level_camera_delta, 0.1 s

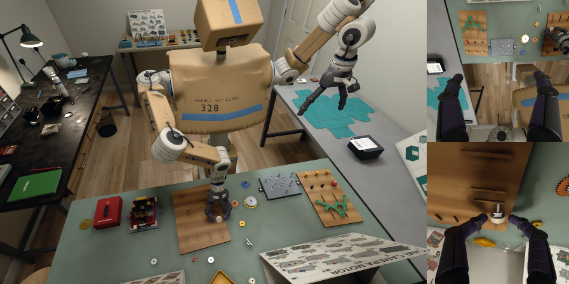R 17 856 381, 4 89 -45, 96 9 26, 37, tips 0 -27 146, 0 27 147. L 361 410 557, 0 100 0, -98 0 -20, 126, tips 0 75 146, 0 -74 147. Base. Camera 888, -1 71 70, 100 1 0

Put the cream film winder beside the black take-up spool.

R500500500500500500494t500505500i500495500 L500500500 B500500500
